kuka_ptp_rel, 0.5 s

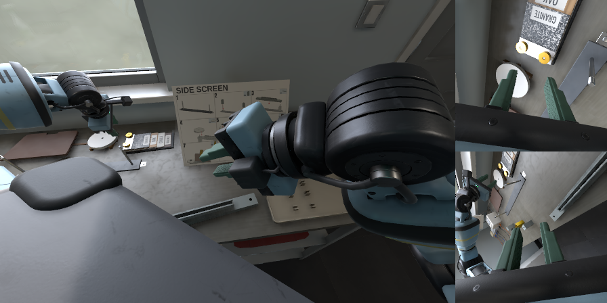R joints 91 2 -53 123 -109 86 106, 313 138 328, -1 74 -67, 0 -67 -74, 26. L joints 71 100 -60 111 -115 68 -27, 389 625 148, 23 37 -90, -69 -59 -42, 40. Torso joints 427. Base. Head 29 49. Camera 172 37 553, 58 31 -75, 48 -88 0

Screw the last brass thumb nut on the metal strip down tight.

END
